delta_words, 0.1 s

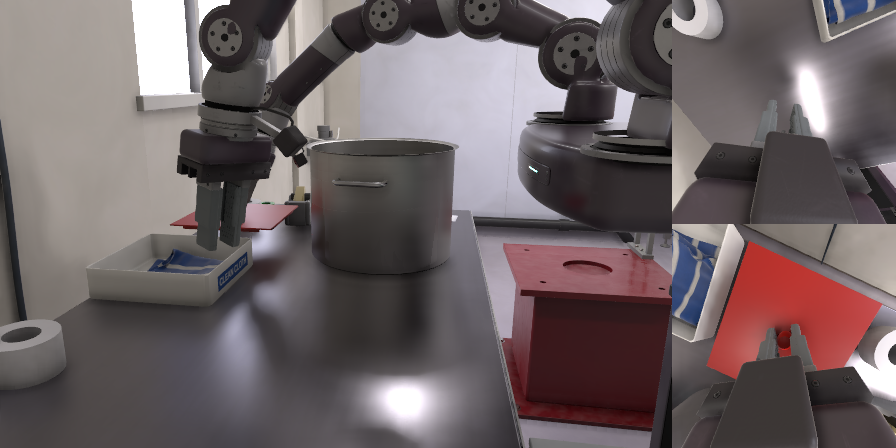R -201 237 1072, -38 91 -17, -40 0 91, 21. L -140 176 624, -15 99 4, 67 8 74, 22. Base. Camera 315, 0 25 97, 100 1 0

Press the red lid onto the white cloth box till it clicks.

R left 8 up 35 near 26 tipaway 0 close 21 L right 0 B500500500
